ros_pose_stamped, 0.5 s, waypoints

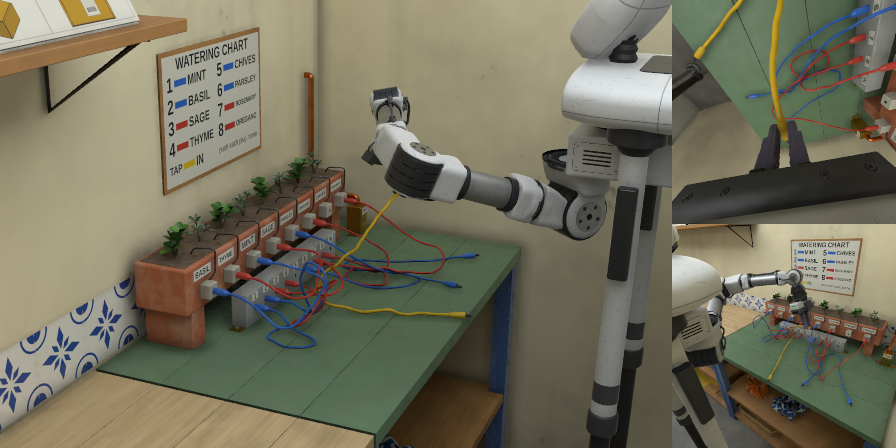R 659 -147 249, -4 -33 -94, 100 -8 -2, 12. Base. Camera -127 1947 928, 39 -86 -33, -91 -41 1
pose: {position: {x: 0.6590, y: -0.1467, z: 0.2490}, orientation: {x: 0.723, y: 0.670, z: -0.129, w: 0.108}}
gripper: {position: 0.0122}
base: {forward: 0.0000, left: 0.0000, turn_left: 0.000}

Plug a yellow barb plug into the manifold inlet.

pose: {position: {x: 0.7536, y: -0.1949, z: 0.2247}, orientation: {x: 0.404, y: 0.899, z: -0.068, w: 0.153}}
gripper: {position: 0.0003}
base: {forward: -0.0001, left: 0.0000, turn_left: 0.000}
